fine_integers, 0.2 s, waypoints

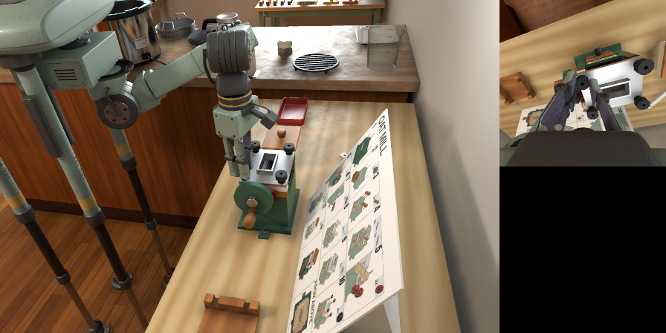R 619 -281 171, 0 0 -100, 40 92 0, 23. Base. Camera 750 -909 645, -15 79 -60, 99 12 -9
61910,-28111,17086,6355,30752,-12,2269,0,0,0

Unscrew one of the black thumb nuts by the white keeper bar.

61883,-28142,17083,-1575,31360,-1,1435,1,-2,-2
